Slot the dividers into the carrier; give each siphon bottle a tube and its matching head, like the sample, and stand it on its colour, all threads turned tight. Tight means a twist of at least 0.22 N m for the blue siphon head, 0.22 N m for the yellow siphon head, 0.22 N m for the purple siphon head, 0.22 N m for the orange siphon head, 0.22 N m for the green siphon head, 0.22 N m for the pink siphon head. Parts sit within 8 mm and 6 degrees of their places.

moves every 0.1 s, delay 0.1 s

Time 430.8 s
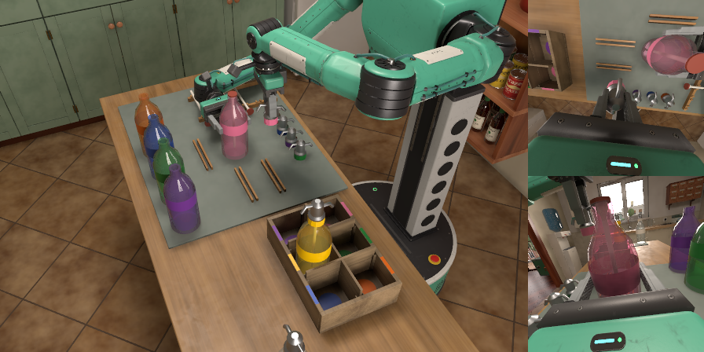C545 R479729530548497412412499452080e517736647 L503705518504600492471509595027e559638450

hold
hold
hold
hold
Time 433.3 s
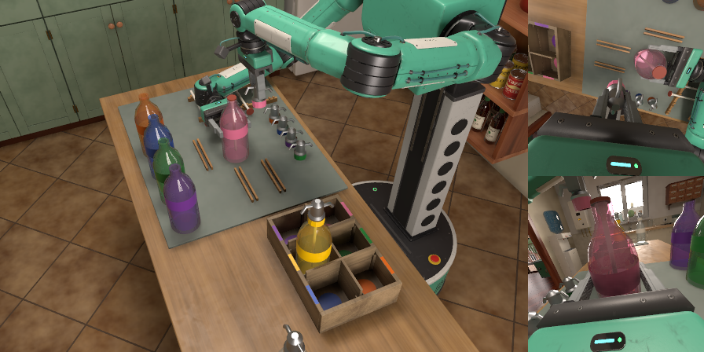C545 R479731530548496412412501452080e518737646 L496695524507599488458514590027e553633461

L469468528494484499500
R502498500 L470481526495487499500
L476500521497492499500
L483515515499496500500
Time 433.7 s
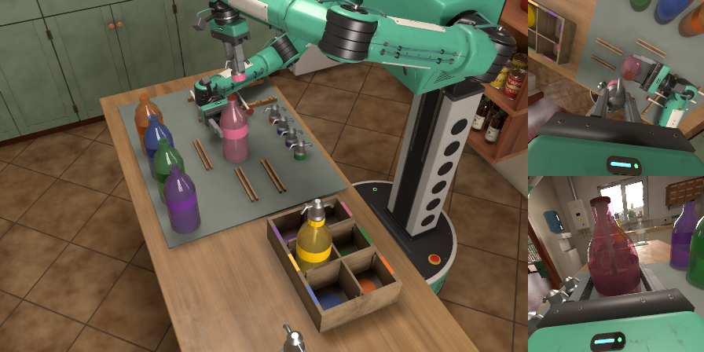C545 R479731531548495412412500452080e518738646 L480682537515597483438523575027e543628482

L488523510
L491522507
L494516506
L497510504
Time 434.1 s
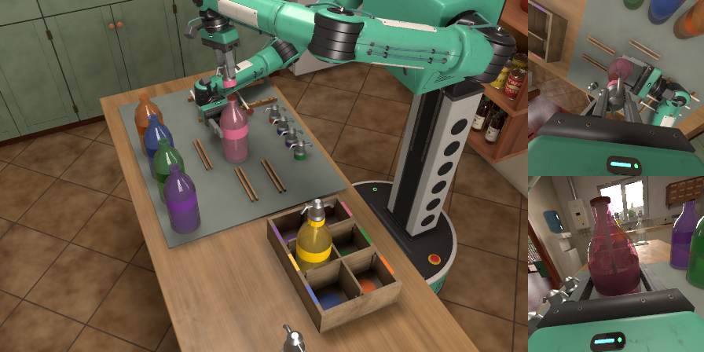C545 R479731530548496412412501452080e518737646 L475692542515597483436523574027e539633491

L500504502
hold
hold
hold
hold
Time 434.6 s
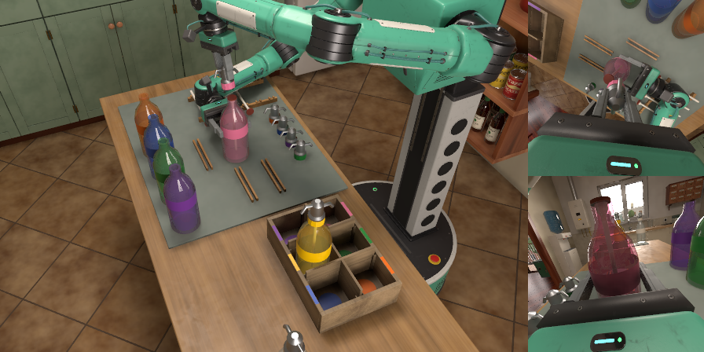C545 R479731531548495412412500452080e518737646 L474694543515597482436523574027e538635493

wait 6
L504500495
L506503490
L506507487
L506510488
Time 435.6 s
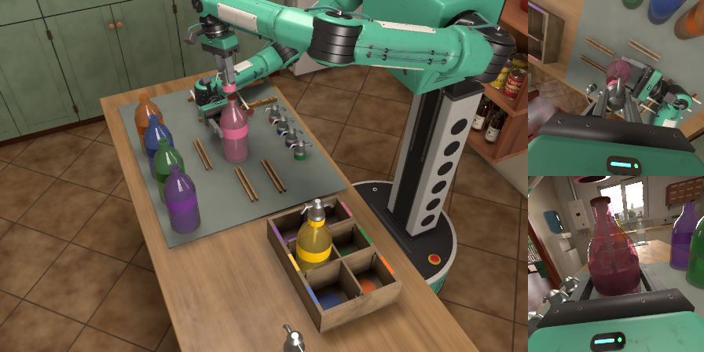C545 R479731531548495412412500452080e518738646 L475695540515597482436523574027e538635491

L505509493
L504506497
L504503498499500500500
L505501496
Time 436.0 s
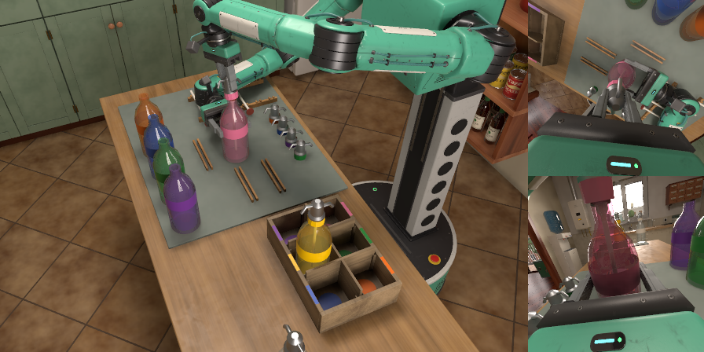C545 R479731531548495412412500452080e518737646 L476699538515597482436523574027e539637487

L505501496501500501500
L504501497503500502500
L504502497506500505500
L504501498509501508500
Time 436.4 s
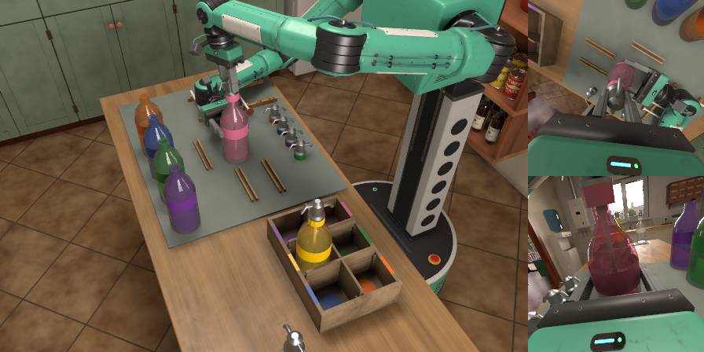C545 R479731530548496412412500452080e518737646 L477700537512598485436519574027e540637484

L504501498511505509500
L503502498511513507500
L502501499507530504500
L503501500502545501500
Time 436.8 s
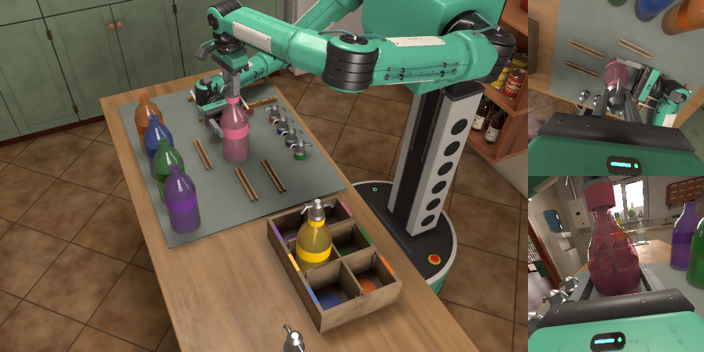C545 R479731530548496412412500452080e518737646 L477700536500600499446501584027e544638472

L502501501501553500500
L501500501501552500500
L501498500502539500500
L502495500502523501500
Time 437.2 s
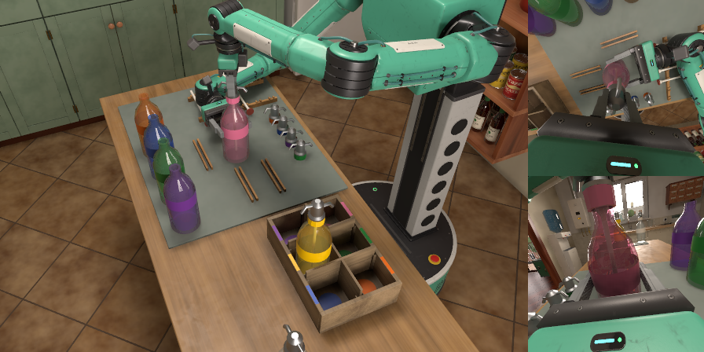C545 R479731530548496412412500452080e518737647 L477700536500600498508502600027e544641471

L502495501502510501500
hold
hold
hold
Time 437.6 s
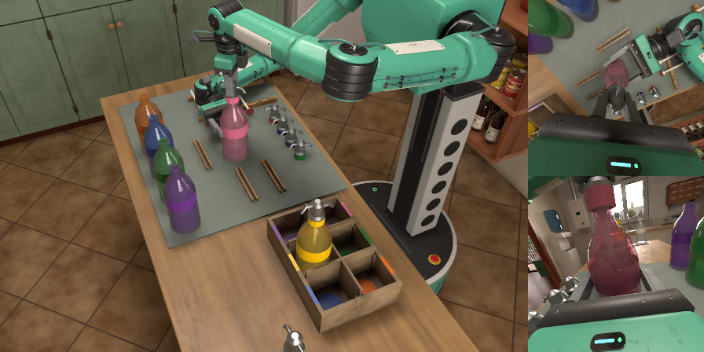C545 R479731531548496412412500452080e518737647 L477700536499600499528501596027e544642470

L502497500501500500540
L502497500501500500540
L503499499501500500540
L502501499501500500535
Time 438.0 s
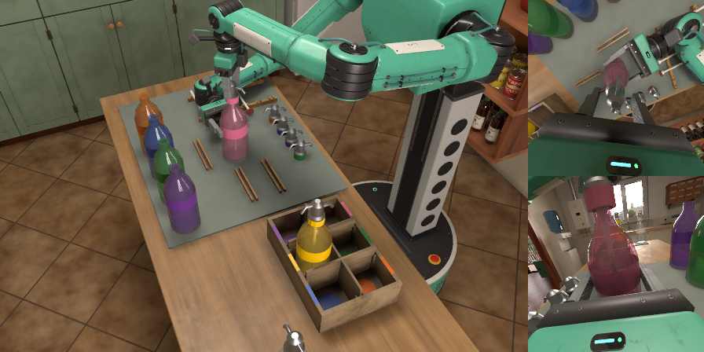C545 R479731531548496412412501452080e518737647 L477699536499600499528501596069e544642470

L502502499
L504501496500499500500
L515500479500494500500e511497481
L525498460500488500500
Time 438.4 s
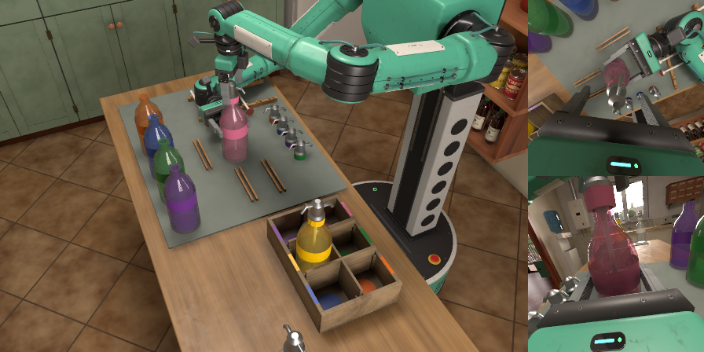C545 R479731531548496412412501452079e518737647 L478700535499600500527500596094e545643469

L519498451500485501500
L504499455500484500500
L484500470500484500500
L471500487500485500500
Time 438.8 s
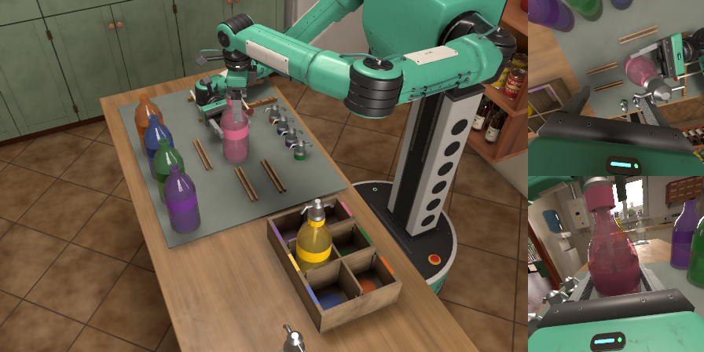C545 R479731530547496412412501453080e518737647 L483700516499600500505500600094e554641456

R500497502499500500500 L470499508500485500500
R501497501 L478499525499484500500
L495499537499484500500
L514499541500485501500
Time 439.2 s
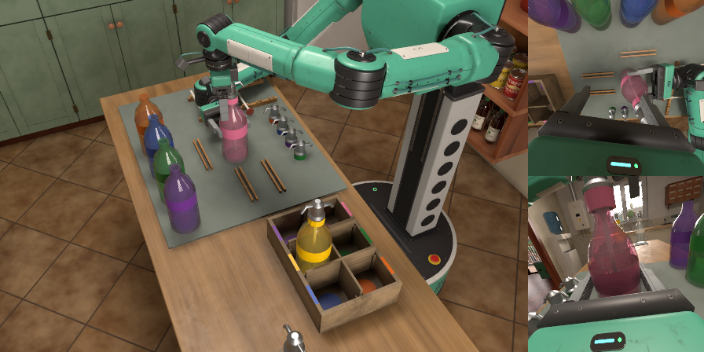C545 R478731531547495412412501453080e518737647 L471701521500600500482500598093e548642464

L533499532500485501500
R503498498 L545499517500485501500
L546499495501485500500
L539499478501485500500e523492469
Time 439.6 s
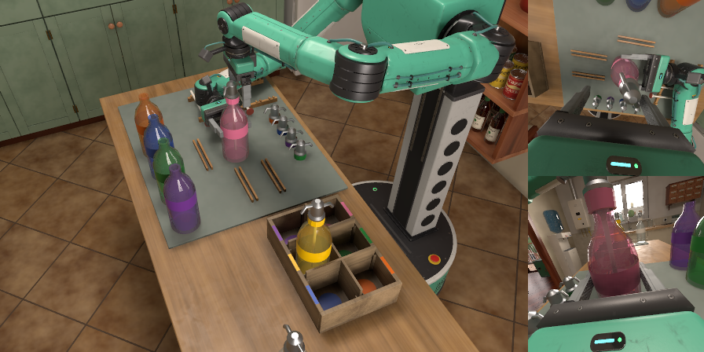C545 R479731531548496412412500452079e518737647 L485701532498600499461500592094e548639465

L522500466501485499500
L503500465500485499500
L483500474500484499500
L470500489500484500500
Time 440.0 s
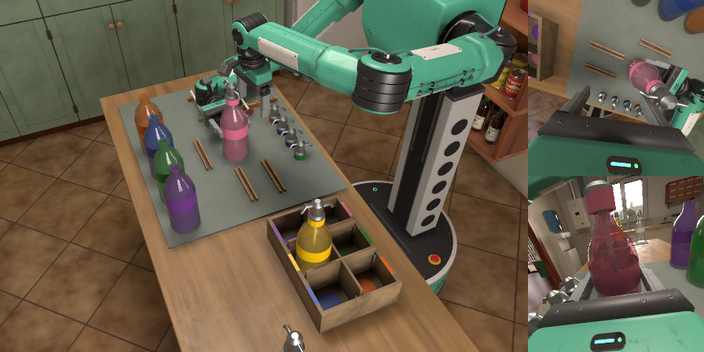C545 R479731530547496412412501453079e518737647 L492701520499600500443499582094e557637453

L468500510500484500500
L475499529500485500500
L493498542499485501500
L512499546499485501500
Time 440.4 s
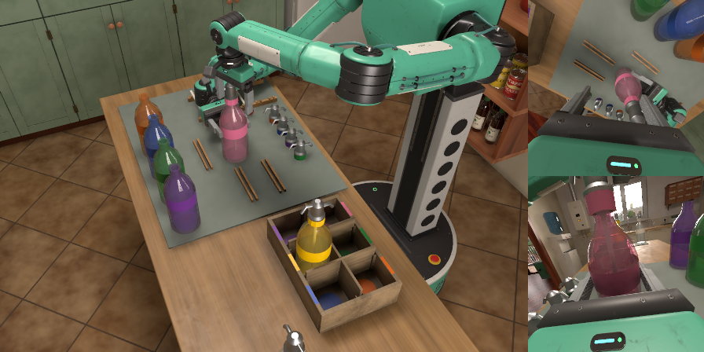C545 R478731531547495412412502453080e518738647 L479701523500600500426500567093e550638462

L530499536500485501500
L542499521501485500500
L543499498501485500500
L536500481501485500500
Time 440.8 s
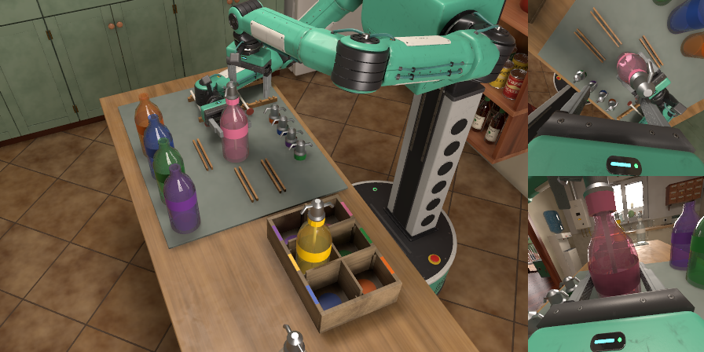C545 R479731531548496412412500452079e518738647 L492701538499600500411499546094e549635466

L518500470500485500500
L500500467500485499500
L479499477500484499500
L467500492500484500500
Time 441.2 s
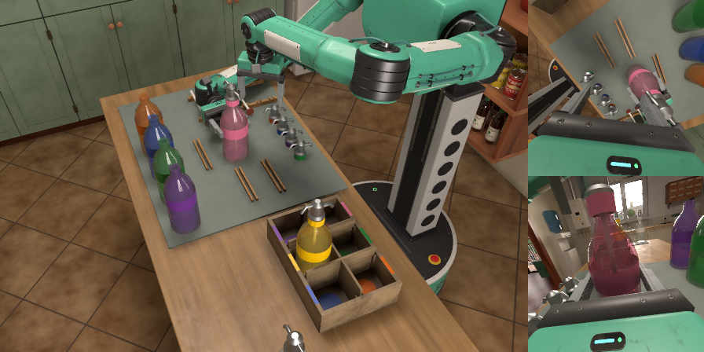C545 R479731530547496412412501453079e518737647 L496702526499600500403499525094e556633456

L464500513500485500500
L470500531500485500500
L488499543500485501500
L507499547500485501500e485494531
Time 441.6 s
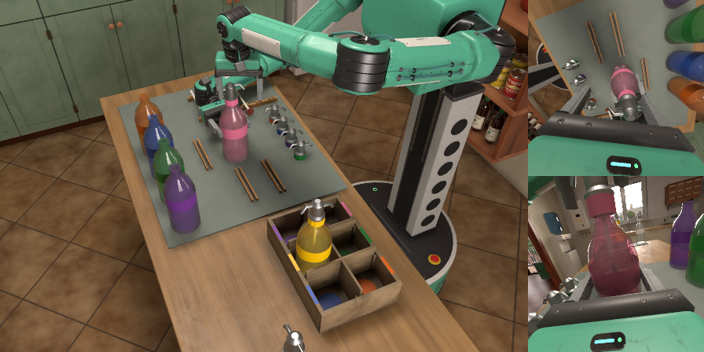C545 R478731531547495412412502453079e518738647 L482702533500600500400500502093e549635465

L526498538500485501500e495489517
L533499521500486501500
L512499498500491500500
L482499480
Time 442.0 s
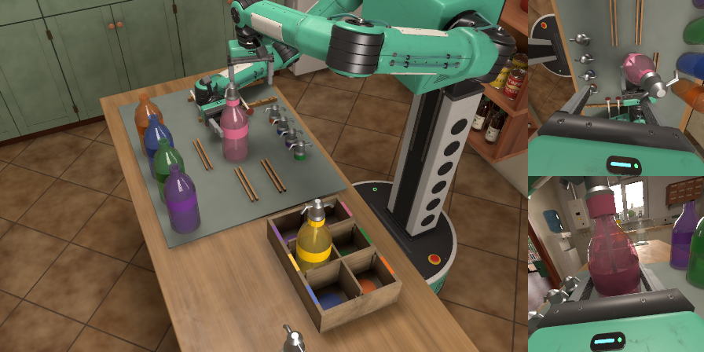C545 R479731531548496412412500452079e518738647 L491702547499600499402499482094e546631473

L466500472
L466500473
L480499483
L495499494500500501500
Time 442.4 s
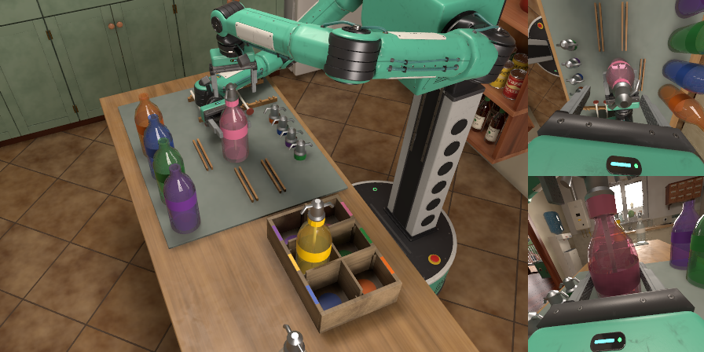C545 R478731530548495412412501452079e518738646 L479702537500600500402500480094e546634473

hold
hold
L502499499500500500460
L503499500500501500460
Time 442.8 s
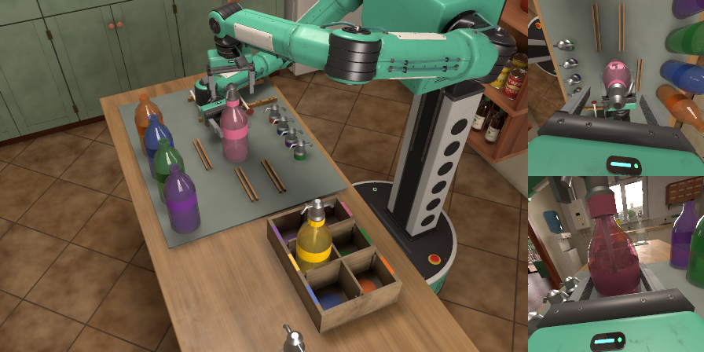C545 R479731531547496412412501452079e518738647 L477702536499600500402499480093e545634472

L504499500500501500460
L503498500500500501460
L502498500500500500460
L503499501500503500473
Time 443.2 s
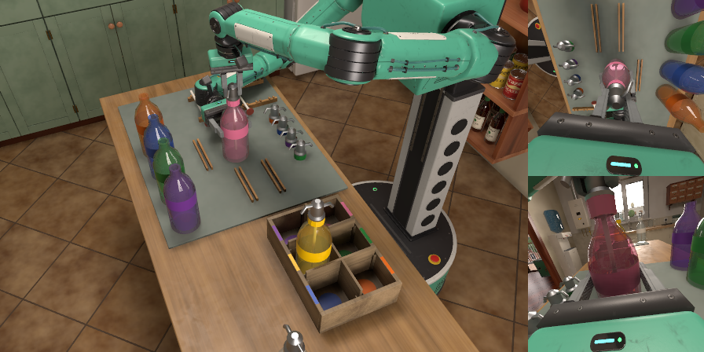C545 R479731531548496412412500452079e518738647 L478702536499600500402499481027e546634472

L503499501500516500500
L503499500500530500500
L503499500500538499500
L503499500501539499500
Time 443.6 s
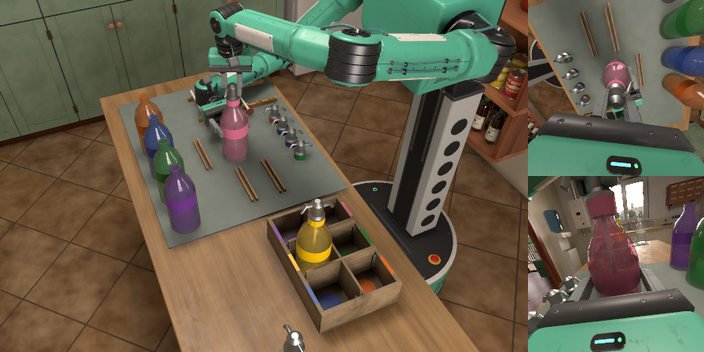C545 R479731531548496412412500452079e518738647 L478702536498600499400499510027e545635472

L503499500501539499500
L504499501500539499500
L504499501500541499500
L504499500500540499500
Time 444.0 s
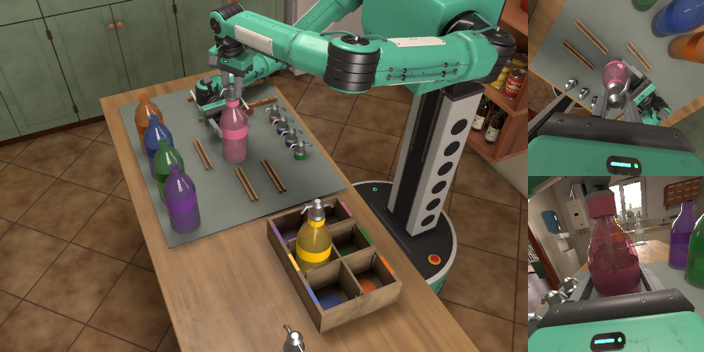C545 R479731530546495411411500454079e519738647 L477702536498600500416499554027e545638471

L503499499500530499500
L502499499499520500500
L502499500499516500500
L502499500500514500500
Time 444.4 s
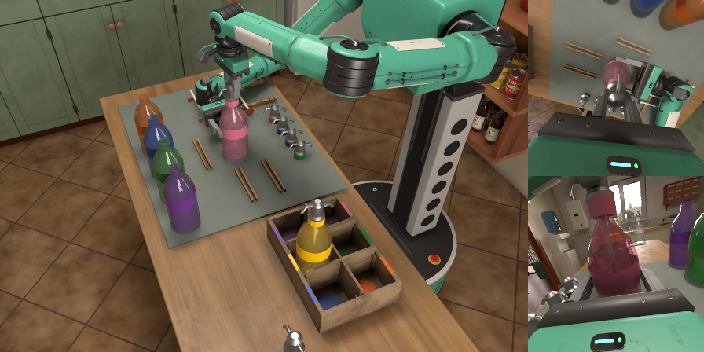C545 R478731530546495411411501454079e519738647 L478702536499600500449500586027e545640470

L502499500500514500500
L502499499500513500500
L502499500500509500500
hold
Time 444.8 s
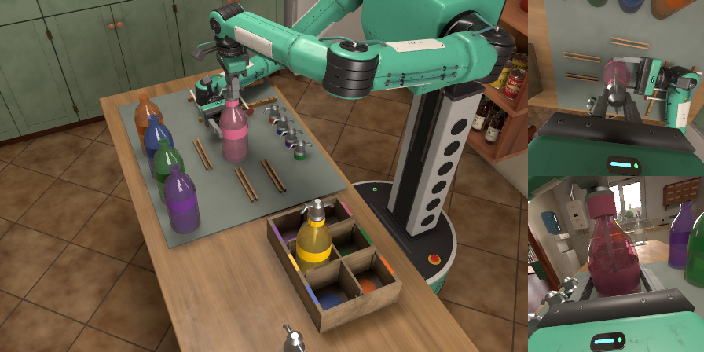C545 R478731531546495411411501454079e519738647 L478702536499600500464500593027e545641470

hold
R503498500500498501517
R502498500 L502498500
R502499501 L502497500
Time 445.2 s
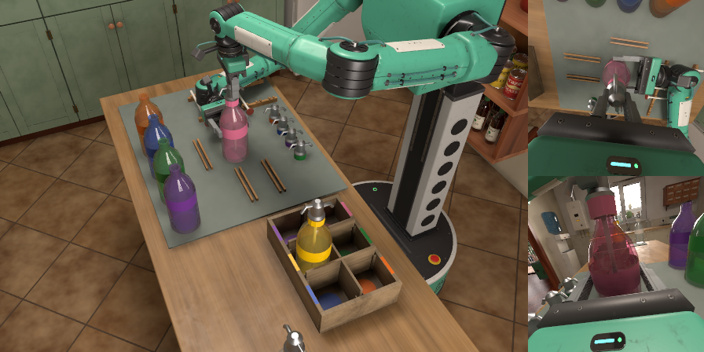C545 R479731531546495411411501454094e519738647 L478702536499600500466500594027e545641470

R501501502 L502496499
R498499506 L502490499
R495497513501500500500 L503481497
R493497524506500503500 L506468494
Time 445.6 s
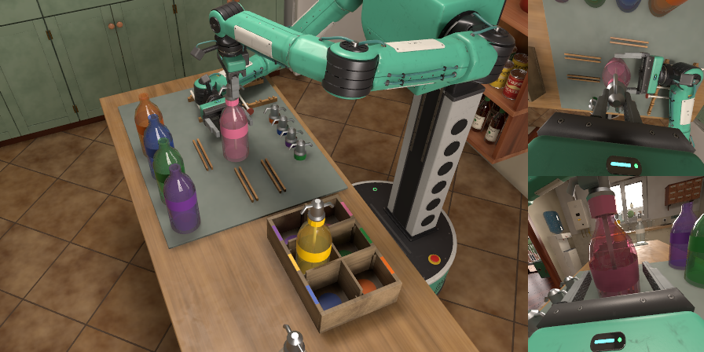C545 R478731532547495412412501453096e518737647 L478701536500600500467500594027e545641470

R494499533512500506500 L511457489500501501500
R500501531518501509500 L521458478
R507505525523501510500 L531465465500502501500e527482466
R511506520525501511500 L537473455500502501500e534486459
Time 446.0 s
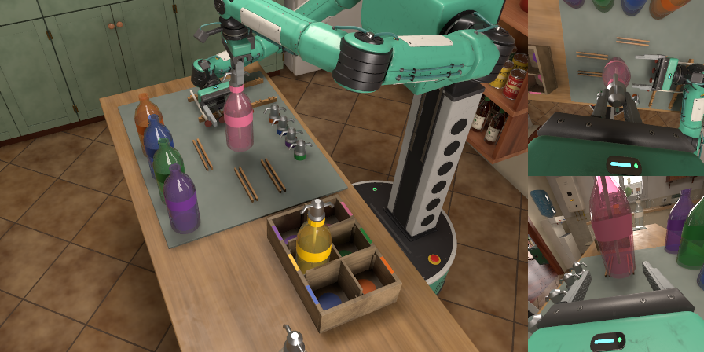C545 R476732545546518413411502454096e515731660 L484686529499600500468500595027e550633465

R511506520525501512500 L540476452500502500500e537491458
R510506521525501512500 L540479452500502500500e540495459
R510506523525501512500 L541481453500503500500e543498460
R510506523525500512500 L542486453e545501462
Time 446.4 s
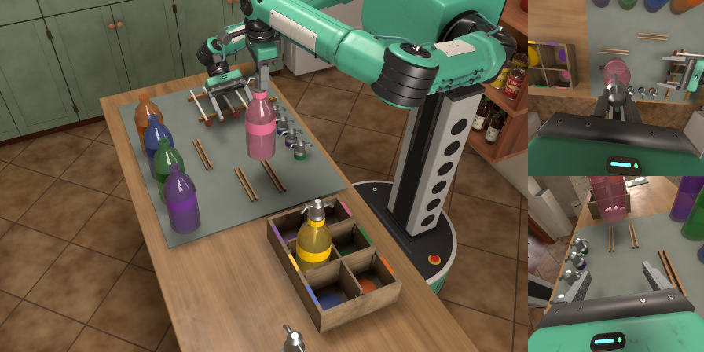C545 R480734552539551423410503456096e510718672 L498678512499600500471500596027e566629447

R510505523525500512500 L543490451500502500500e548504463
R510504523526501512500 L542494450500503500500e551507465
R509504524525501511500 L542497450e552510469
R509503525525501511500 L543499450500502500500e554513472
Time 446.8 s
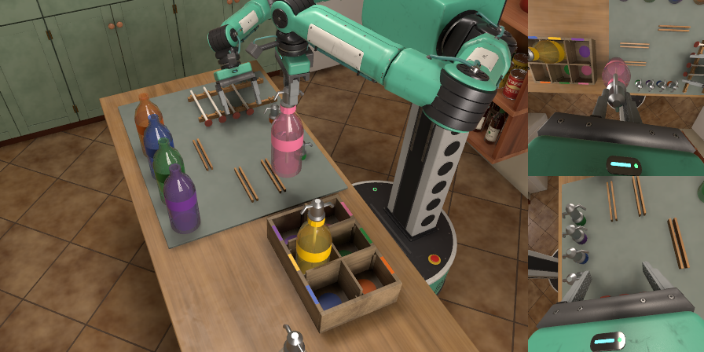C545 R484738564525584451409503459096e505706677 L517674489499600500475500597027e586630431

R509502525525501512500 L542499452500502500500e554514476
R509501525525501512500 L541498453500502501500e555516479
R509501523524501511500 L539498455500502501500e552515484
R507500518518500508500 L529498466e539511490
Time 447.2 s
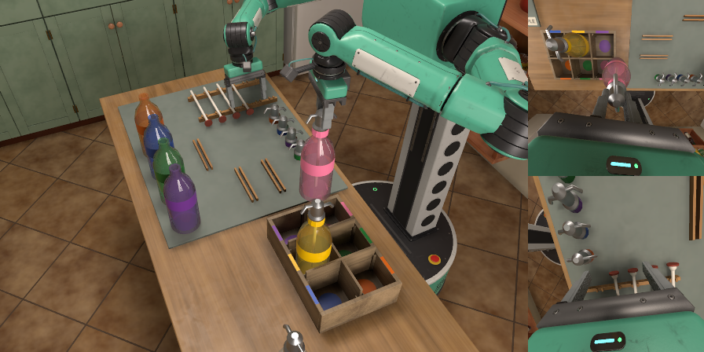C545 R487739574508598485408502461096e500701675 L534675468498600499478500597027e610636420

R504500512512500505500 L519498479500501500500e524507495
R501500508506500502500 L508497492
R501500504 L503497498
hold
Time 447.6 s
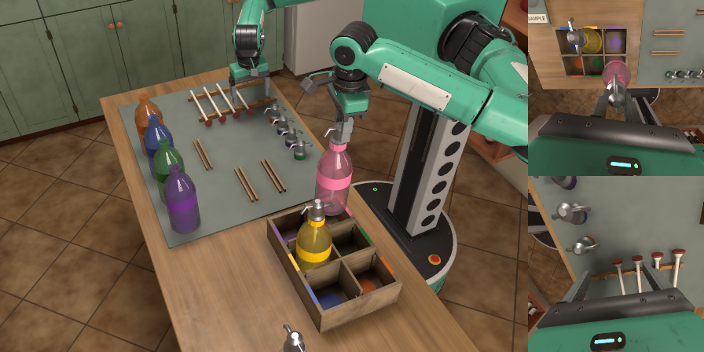C545 R488740578501600500408501462096e498699671 L541675460499600500479500598027e623639417

R502499501500500500500
hold
hold
hold
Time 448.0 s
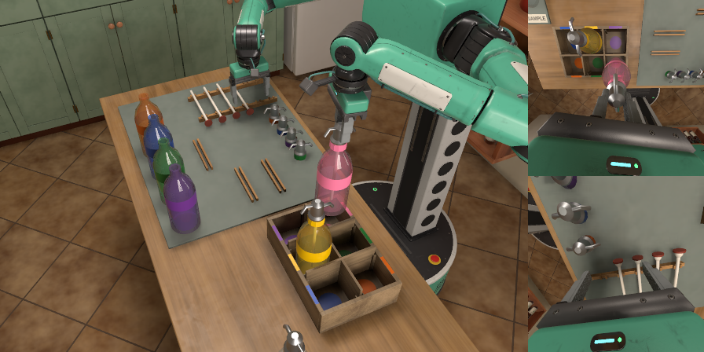C545 R489740579501600500408501462096e498699671 L541675459499600500479500598027e623640417

hold
R500500501
L500497503
R501500502
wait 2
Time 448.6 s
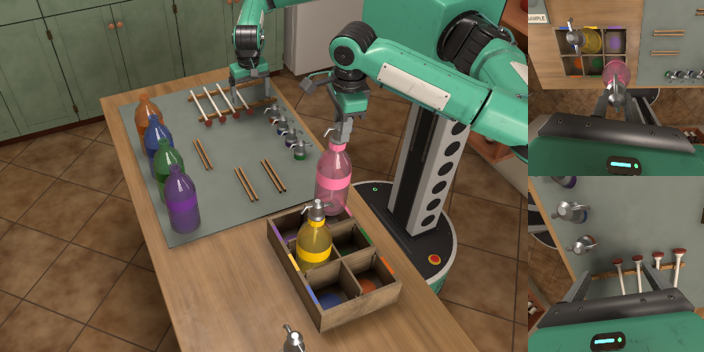C545 R488740579501600500408501462096e498699671 L541675460499600500479500598027e622639417

hold
R501502501500500500460 L501498500500501500500
R501505500500500501460 L501501500
R500510500499500501460 L501507500500502499500
R500514500499500501475 L501512499500503499500
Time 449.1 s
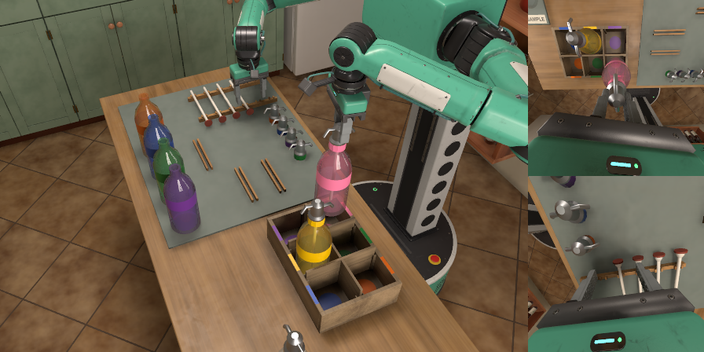C545 R489741579501600500408501462062e498699671 L541676460499600500480500598027e623640417

R500517501499500501500 L501521500
R501517501 L501529501
R501517501 L502536501
R501516500 L502538501e500512498
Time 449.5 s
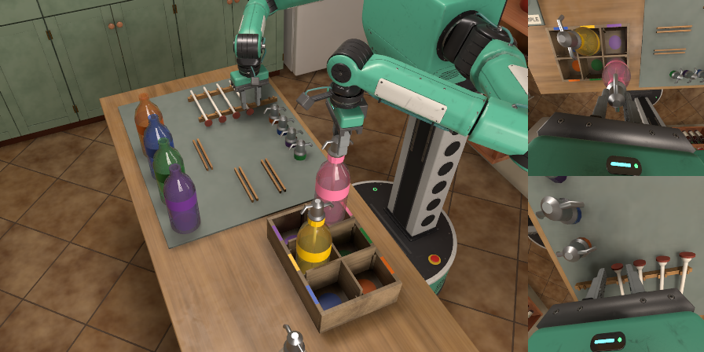C545 R488748578500600499408500462037e500702672 L541686459499600500482500598027e623644416

R501515500 L502531502e499508499
R501513501 L502520502
R501509502 L501510501
R501505501 L501504501
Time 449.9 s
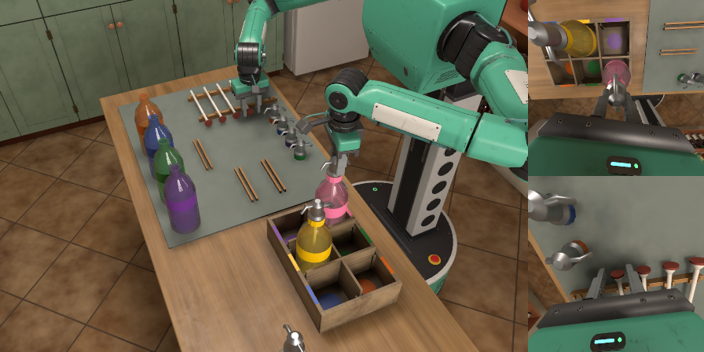C545 R488755578500600499408500462037e501704672 L541701459500600500482500598027e624648416

R501502501 L501500501
hold
hold
hold
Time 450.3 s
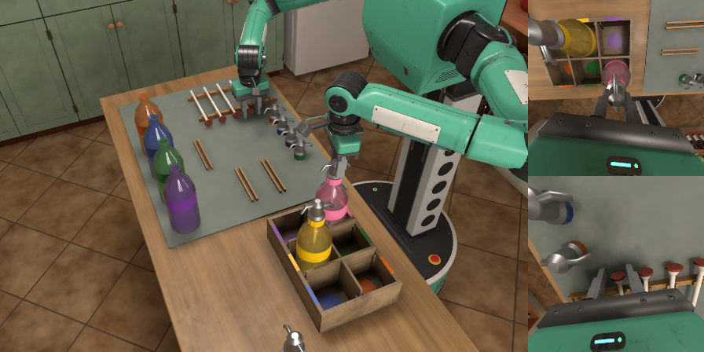C545 R488756578500600499408499462037e501705672 L541702459500600500482500598027e624649416

R500499500500500500463 L501501501500500500523
L501500501
hold
L501496501
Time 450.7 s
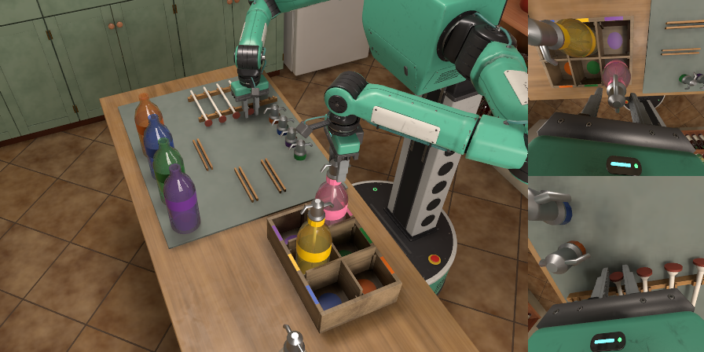C545 R488756578500600499407500462025e501705672 L541702459500600500482500598050e624649416

L501490501
R502498501 L500482502
R502492501 L498471509
R501484501 L496465519500499500500
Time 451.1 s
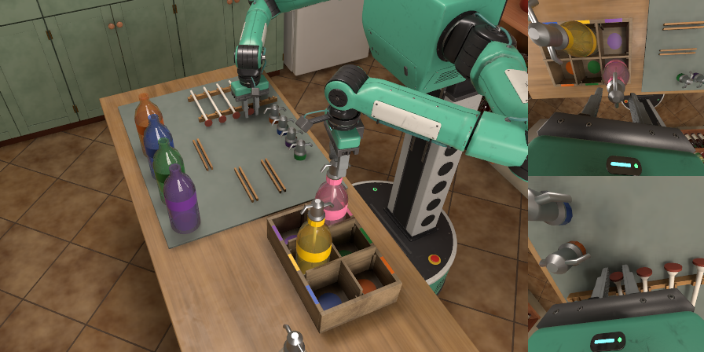C545 R488756578500600499407499462025e501705672 L541698459499600500482500598050e623648416

R500470501499500500500 L490474537500498500500e469482507
R497459499497500500500 L485490554500497500500e455482511
R488452495492502498500 L482502562500496500500e447486515
R479451491486504496500 L482509561500496500500e445492518
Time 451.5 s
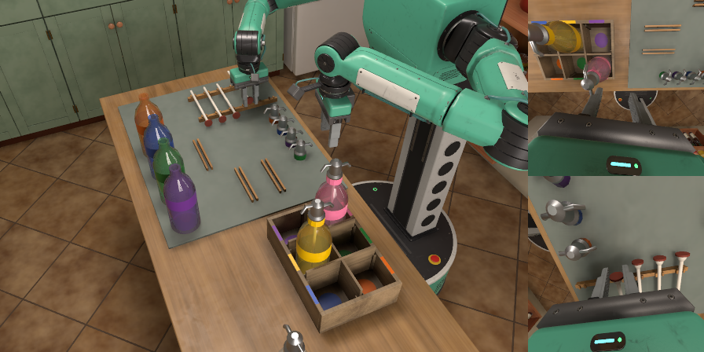C545 R488745578500600497408499462025e499701672 L537689474499600500480500598050e612641419

R472450487480505495500 L483516560500497500500e445494521
R467450485477506495500 L484521558500497500500
R465450484475507495500 L485526557500496500500
R464450484475507495500 L485528554500496501500
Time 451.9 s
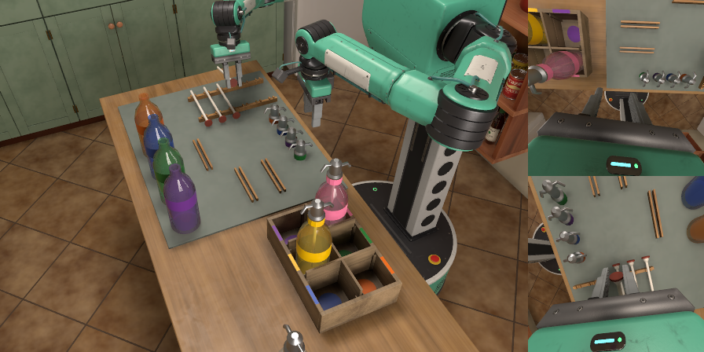C545 R474721572506594467405496470025e499695676 L528697502500600499474501596050e588638428

R464449484475507495500 L485530554501497501500
R464448484475507495500 L485530554501497501500
R464448484475507495500 L485530553500496500500
R465448484475507495500 L486530553500496500500e456513543
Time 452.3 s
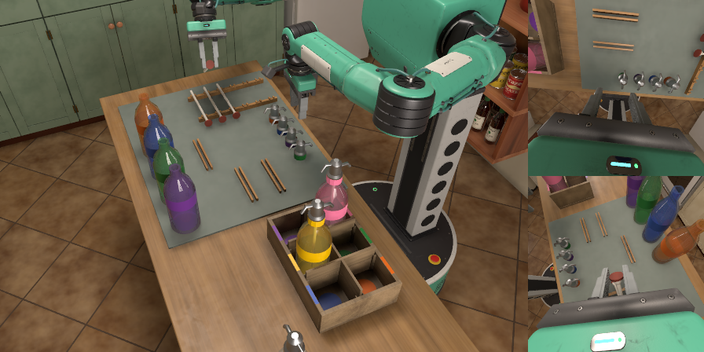C545 R460702566508578438402495481025e498694676 L522708523500600499469500595050e566642442

R465449484476507495500 L486530553500496501500
R468452486477506496500 L485529553500497501500
R476462489482505497500 L485530554501497501500
R486477493489503498500 L485529553501497501500
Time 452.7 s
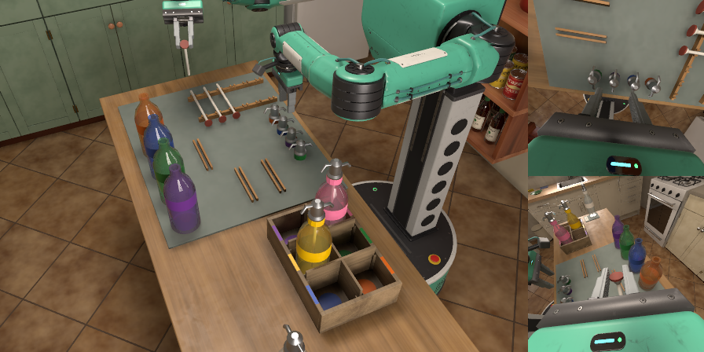C545 R443679560506548412400498492025e496696670 L514723549500600499464501593050e548648461

R494487496495502499500 L485527553500498501500
R499494498498501500500 L486524550500498501500
L489518539
R502499499 L493511525
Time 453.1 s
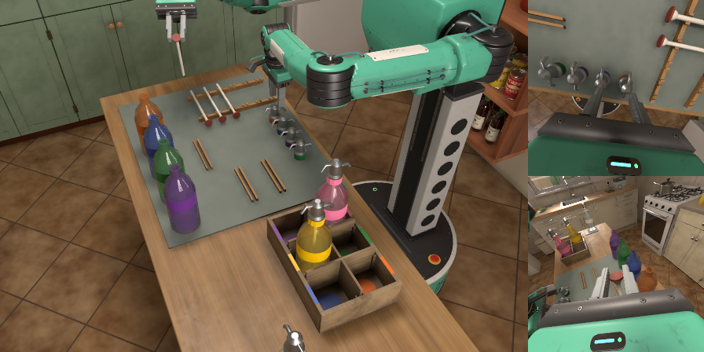C545 R440674559505541409400500495025e495697667 L508734571500600499460501592050e537657483

L497505511
L500501502
hold
hold
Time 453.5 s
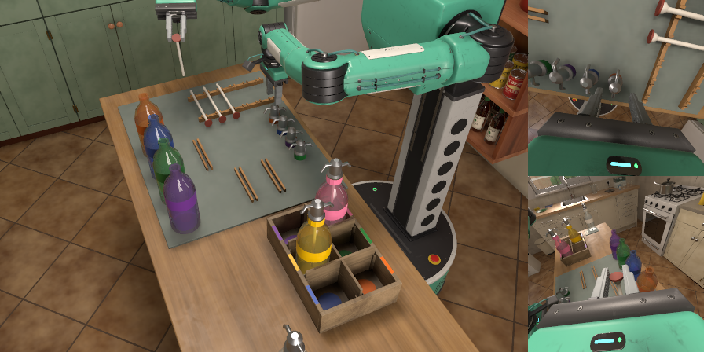C545 R440674558505541409400499494025e495697667 L506737576500600499460501592050e535660490

hold
hold
R502499499 L501499498
hold
